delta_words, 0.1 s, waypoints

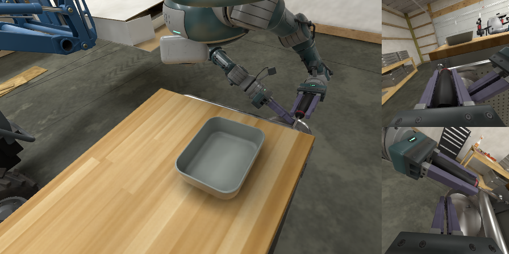R 259 552 563, 68 50 -54, -42 -35 -84, 5. L 268 493 523, -57 -1 -82, -82 14 56, 32. Camera 1395, -9 69 72, 99 14 0

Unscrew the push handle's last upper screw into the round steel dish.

R right 0 tipaway 0 close 4 L left 2 down 1 near 7 tipaway 21 tipleft 30 close 32
